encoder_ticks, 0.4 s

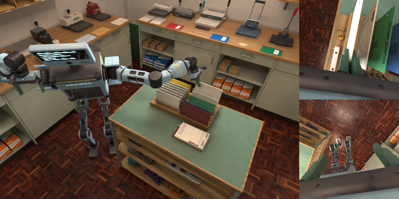R joints 164 40 -85 98 -49 115 -111, 382 -202 434, 0 0 -100, 0 -100 0, 110. L joints 123 55 77 62 -60 -88 -67, 194 902 189, 32 38 -87, 75 -66 -1, 4. Torso joints 371. Base. Camera 1314 334 1166, -72 11 -69, 15 99 0
3909,2509,1080,3168,1495,3360,787,110,3446,2671,2925,2758,1371,1046,1287,4,371,0,0,2048

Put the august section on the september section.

3908,2509,1079,3169,1494,3359,786,110,3553,2690,2776,2704,1361,987,1339,0,372,0,0,2048
